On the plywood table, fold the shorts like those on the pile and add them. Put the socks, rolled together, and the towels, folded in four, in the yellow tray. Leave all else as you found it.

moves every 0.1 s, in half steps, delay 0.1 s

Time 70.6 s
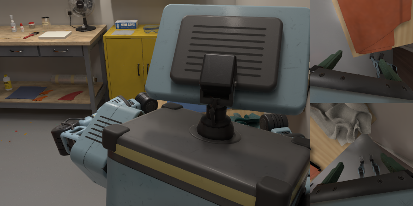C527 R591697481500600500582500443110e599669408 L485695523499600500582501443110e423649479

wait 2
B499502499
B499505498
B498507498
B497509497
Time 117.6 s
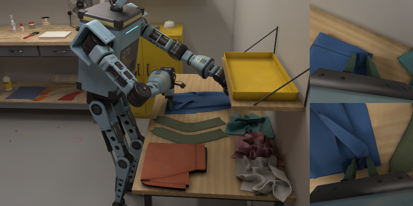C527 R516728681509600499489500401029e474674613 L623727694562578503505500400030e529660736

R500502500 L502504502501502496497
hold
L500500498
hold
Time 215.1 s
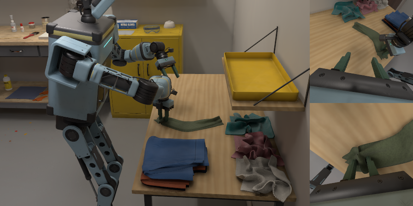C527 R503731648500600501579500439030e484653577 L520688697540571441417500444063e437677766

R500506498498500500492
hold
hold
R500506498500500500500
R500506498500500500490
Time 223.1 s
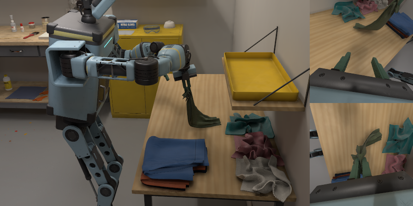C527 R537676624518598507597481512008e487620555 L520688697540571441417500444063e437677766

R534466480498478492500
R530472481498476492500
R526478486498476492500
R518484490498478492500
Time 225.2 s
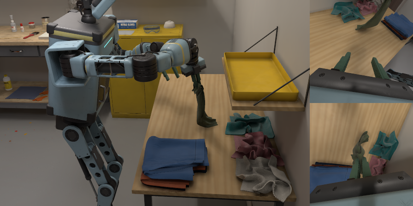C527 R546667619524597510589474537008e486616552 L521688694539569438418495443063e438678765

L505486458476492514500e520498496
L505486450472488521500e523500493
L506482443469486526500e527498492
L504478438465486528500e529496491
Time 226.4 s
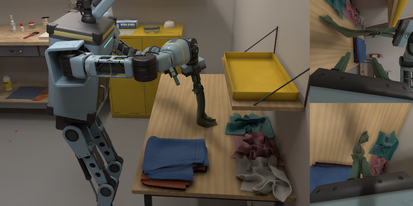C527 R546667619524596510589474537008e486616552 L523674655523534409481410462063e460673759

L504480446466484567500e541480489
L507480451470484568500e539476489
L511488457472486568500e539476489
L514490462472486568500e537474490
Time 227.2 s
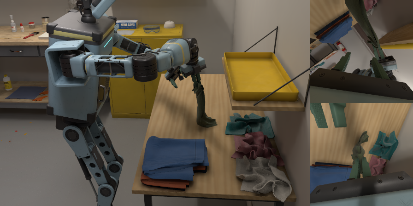C527 R546667619524596510589474537008e486616552 L528669637523515404573432508063e475662754

L524506488483484553500e525474494
L525506492485484551500
L524508497485484544500
L522510499488484540500
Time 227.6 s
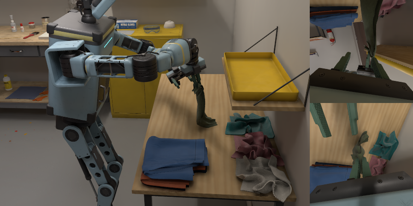C527 R546667619524597510589474537008e486616552 L534670634530513405591468524063e480657752

L521510501489486533500
L521508503490488529500
L517510502493490524500
L513504501495492515500
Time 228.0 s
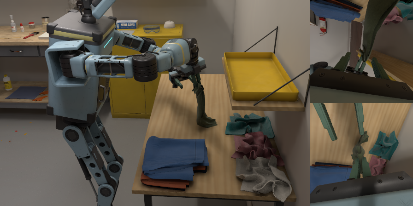C527 R546667619524597510589474537008e486616552 L538673635536513408593493535063e483653752

L509502502496494511500
L504502501
L502500502
hold
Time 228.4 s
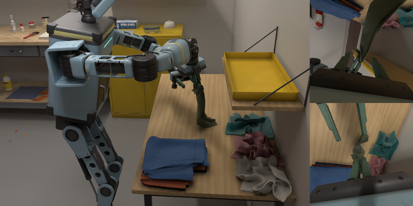C527 R546667619524597510589474537008e486616552 L540673635538514409592500539063e484652752

hold
R495500507
R493500516
R489498525
R488498529
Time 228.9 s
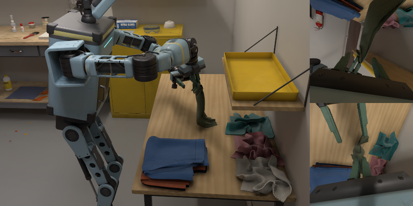C527 R545667621524597510589474537008e486616554 L540673635538514409592500539063e484652752

R487498534
R486500536
R484500538
R483498541
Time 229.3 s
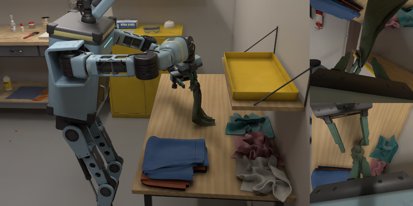C527 R542667628524597510589474537008e488616558 L540673635538514409592500539063e484652752

R483498541
R484498538
R487500532
R488500529
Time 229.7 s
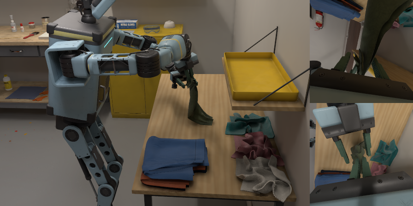C527 R539667637524597510589474537008e489616564 L540673635538514409592500539063e484652752

R491500523
R493498516e501492512
R497500507
R500500502
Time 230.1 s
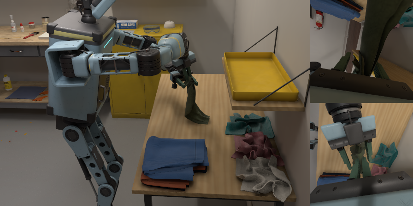C527 R537666641524596510589474537008e489615567 L540673635538514409592500539063e484652752

hold
hold
R500498500
hold
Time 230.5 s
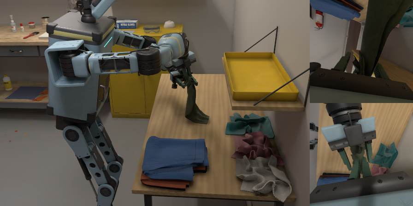C527 R537667641524597510589474537008e489615567 L540673635538514409592500539063e484652752

hold
R500498498
hold
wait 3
L500500500500500500460
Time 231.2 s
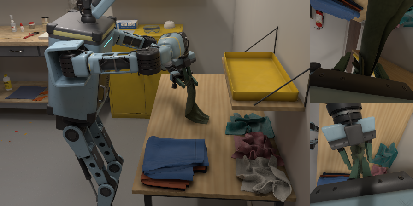C527 R537666641524597510589474537008e489615566 L540673635538514409592500539063e484652752

L500500500500500500460
L500500500500500500460
L500500500500500500490
L500500500500500500490
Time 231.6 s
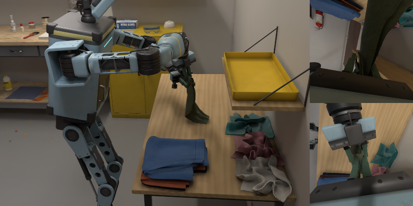C527 R537666641524597510589474537008e489615566 L540673635538514409592500539021e484652752

L500500500500500500490
L500500500500500500490
L500500500500500500491
L498500498500500500494
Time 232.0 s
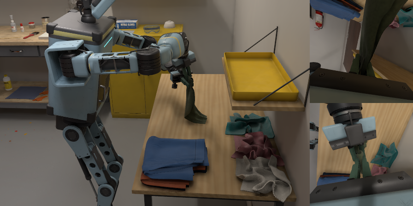C527 R537666641524597510589474537008e489615566 L540673635538514409592500539009e483652752

L498500498500500500495
L498500498
R502500502
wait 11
R502500502500500500506
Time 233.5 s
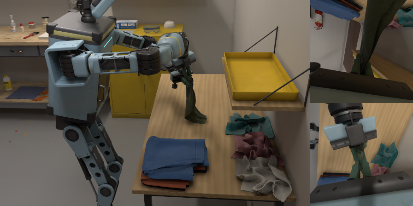C527 R537666641524597510589474537008e489615566 L540673635539514409592500539008e483652752

hold
hold
R500500500
R500500500500500498513
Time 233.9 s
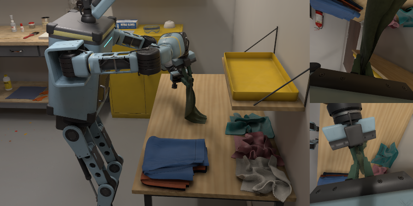C527 R537666641523597510589475537015e489615567 L540673635538514409592500539008e484652752

R500498500
R500496500500500500511
R500490500
R500482500500500500510
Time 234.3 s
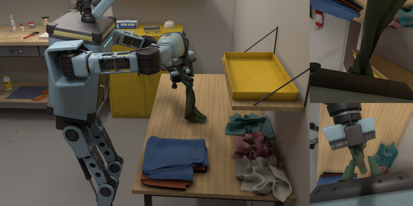C527 R537665641524597510589474537039e489614567 L540673635538514409592500539008e484652752

R500470500
R500460500500500500510
R500454500
R500456500500500500511
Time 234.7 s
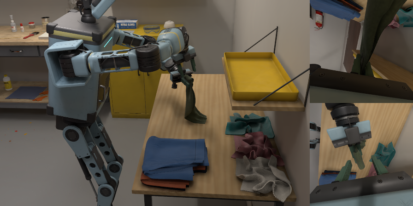C527 R537657641524597509589474537059e489610567 L540673635538514409592500539008e484652752

R500460500
R500468500
R500482500
R500492500
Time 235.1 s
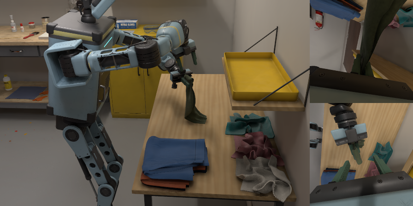C527 R537651641524597510589474537070e489607568 L540673635538514409592500539008e484652752

hold
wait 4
R500502500
hold
hold
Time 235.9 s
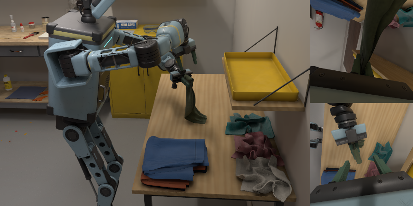C527 R537651641524597510589474537070e489607568 L540673635538514409592500539008e484652752

hold
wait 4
L500500500515506466500
L500500500529512430500
L500500500534512414500
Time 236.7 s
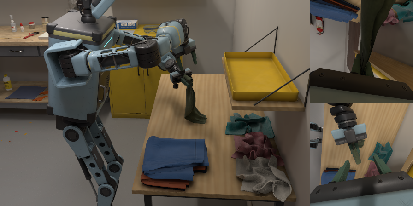C527 R537651641524597510589474537070e489607568 L540673635538514409590473533008e483652752

L500502500534512414500
L500500500536512414500e504494501
L500500500536514416500e515468503
Re500494500 L500498500536514416500
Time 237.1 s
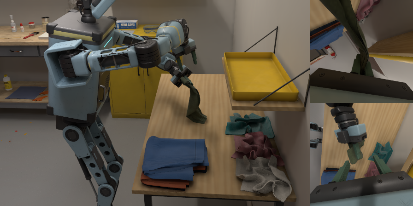C527 R537651641524597510589474537070e489607568 L540673635538514409557419511008e484651752

L500500500535514412500
L498498500534512414500
L500500500536512414500
L500502500536512414500
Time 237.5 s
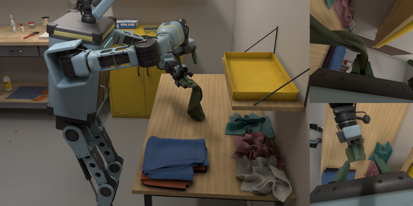C527 R537651641524597510589474537070e489607567 L540673635538514409496402483008e484652752

L500500500534514414500
L500500500534514416500
L500498500536512416500
L500500500536512416500
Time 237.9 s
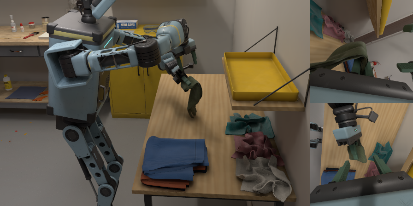C527 R537651641524597510589474537070e489607568 L540673635538514409437431464008e484651752

L500500500534512414500
L500500500534512414500
L500500500533512421500
L500500500521508450500
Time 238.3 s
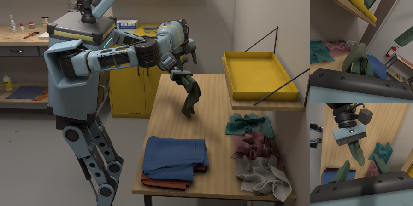C527 R537651641524597510589474537070e489607567 L540673635538514409408492461008e484652752

L500500500
hold
hold
hold
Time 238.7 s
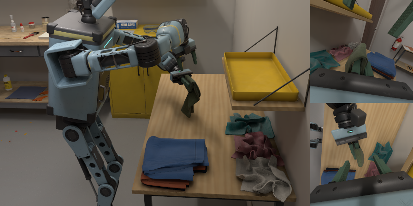C527 R537651641524597510589474537070e489607567 L540673635538514409408500462008e484652752

hold
hold
hold
hold
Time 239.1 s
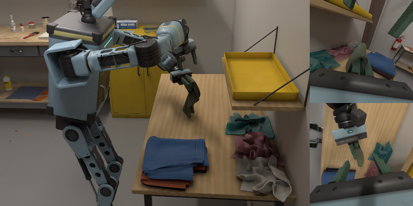C527 R537651641524597510589474537070e489607567 L540673635538514409408500462008e484652752

hold
hold
hold
hold
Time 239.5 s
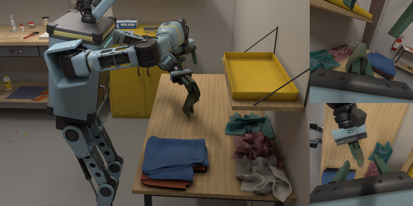C527 R537651641524597510589474537070e489607567 L540673635538514409408500462008e484652752

hold
hold
hold
hold
L500500500514506464500
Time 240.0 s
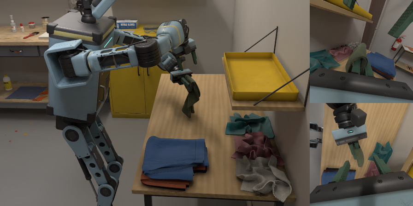C527 R537651641524597510589474537070e489607567 L540673635538514409408500462008e484652752

L500500500529510428500
L500500500536512414500
L500500500536512414500
L500500500534514414500
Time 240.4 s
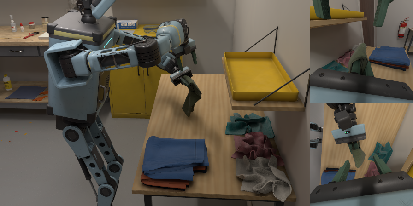C527 R537651641524597510589474537070e489607567 L540673635538514409418551474008e484652752

L500500500534514416500
L500500500534512416500
L500500500536512414500
L500500500534512414500
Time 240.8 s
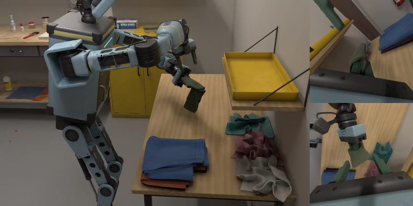C527 R537651641524597510589474537070e489607567 L540673635538514409465594500007e484652752

L500498500534512414500
L500500500534512416500
L500500500536512416500
L500500500536514414500
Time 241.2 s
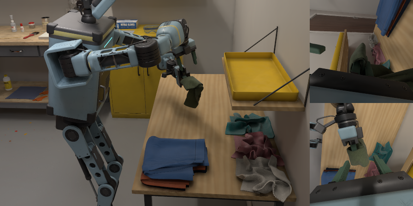C527 R537651641524597510589474537070e489607567 L540673635538514409528592526007e484652752

L500500500534514414500
L500502500534512414500
L500500500534512414500
L500500500536512416500
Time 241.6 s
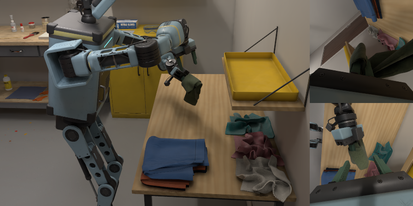C527 R537651641524597510589474537070e489607567 L540673635538513409578548540007e483653752

L500500500534512423500
L500498500521508450500
hold
L500500500
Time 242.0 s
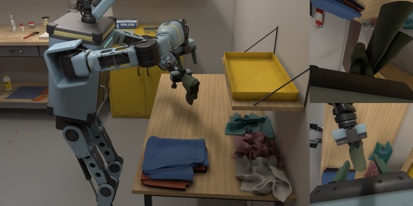C527 R537651641524597510589474537070e489607567 L540673635538514409592500539007e484651752

L500502500500500500500
hold
hold
hold
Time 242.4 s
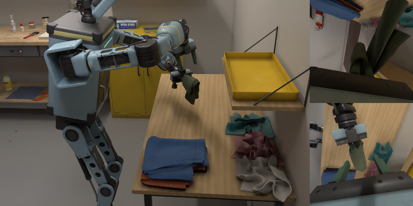C527 R537651641524597510589474537070e489607567 L540673635538514409592500539007e484652752

hold
hold
hold
hold
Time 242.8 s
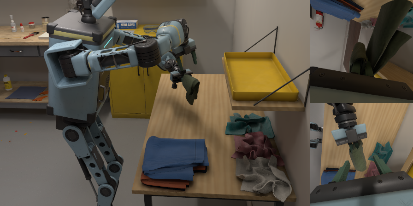C527 R537651641524597510589474537070e489607567 L540673635538514409592500539007e484652752

hold
hold
hold
hold
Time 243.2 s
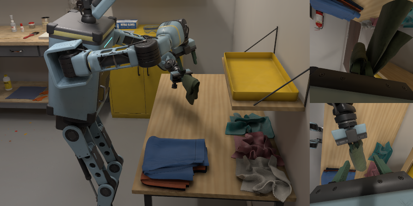C527 R537651641524597510589474537070e489607567 L540673635538514409592500539007e484652752

hold
hold
hold
hold
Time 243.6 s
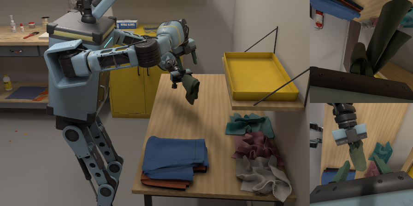C527 R537651641524597510589474537070e489607567 L540673635538514409592500539007e484652752

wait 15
L500500500513506466500
L500500500528510432500
L500500500533512419500
L500498500532512417500e492516500
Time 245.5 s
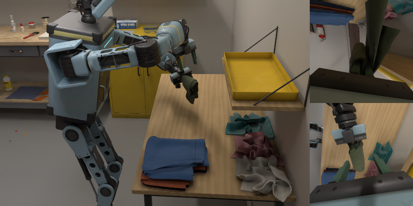C527 R537651641524597510589474537070e489607568 L540673635538514409586459530007e484652752

L498500500533512419500e487526499
L498498500533512419500e492516500
L500500500533512419500e496506499
L500500500533512419500
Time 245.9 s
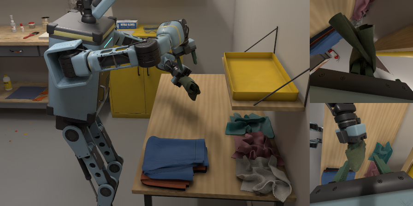C527 R537651641524597510589474537070e489607567 L540673635538513408547412507007e482656751

L500500500534512416500
L500502500535512418500e500502500
L502498500535512418500
L500500500535512418500e502494502
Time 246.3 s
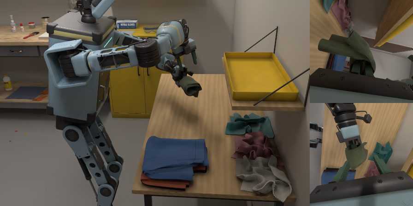C527 R537651641524597510589474537070e489607568 L540673635538514409488403480007e482656751

L500500502535512418500
L500500500533512419500
L500500500533514419500
L500500500535514418500
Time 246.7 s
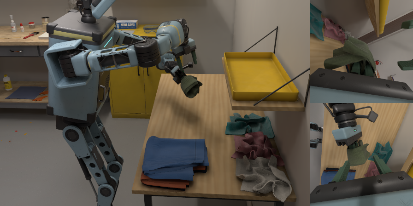C527 R537651641524597510589474537070e489607568 L540673635538514408433436463007e484651752

L500500500535512418500
L500500500533512419500
L500500500533512421500
L500500500533512419500
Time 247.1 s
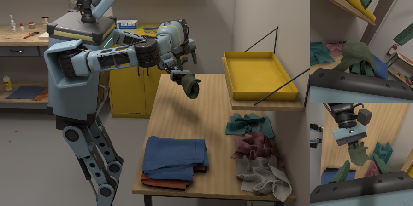C527 R537651641524597510589474537070e489607568 L540673635538514409408496461007e484651752

L500500500533512419500
L500500500530510425500
L500500500518506453500
L500500500
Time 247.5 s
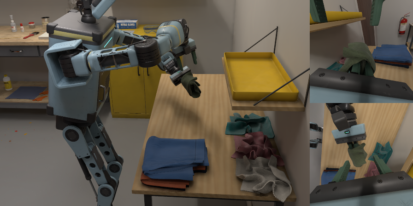C527 R537651641524597510589474537070e489607568 L540673635538514409417548472007e483652752

L500500500502500498500
hold
L500500500
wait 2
R502506491500500500505
